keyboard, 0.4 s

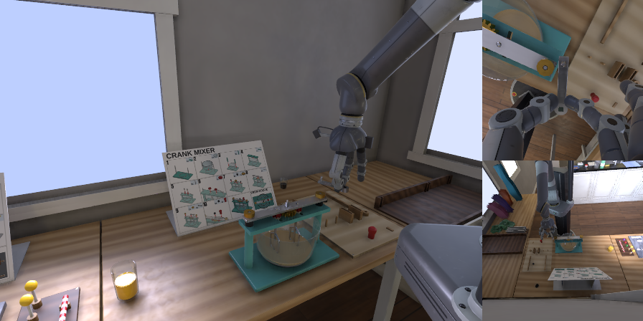R 302 312 713, -1 100 1, 65 0 76, 7, tips 0 -18 175, 30 94 176, 0 12 177, -30 97 176. Base. Camera 1342, 0 32 95, 100 -1 0

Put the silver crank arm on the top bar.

> a70 r14 s22 q31 x7
